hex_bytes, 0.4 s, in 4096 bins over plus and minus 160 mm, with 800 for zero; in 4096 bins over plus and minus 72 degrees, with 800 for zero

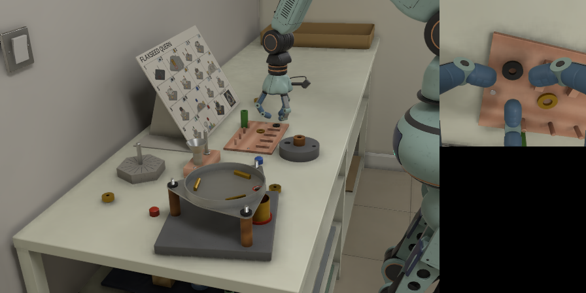R 156 611 1550, -2 100 -2, -59 -3 -81, 34, tips 0 -25 132, 22 12 133, -22 13 133. Base. Camera 647, -2 41 91, 100 5 0

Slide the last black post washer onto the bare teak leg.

7F380E962800800800C2A800800800800800800800800800800800800
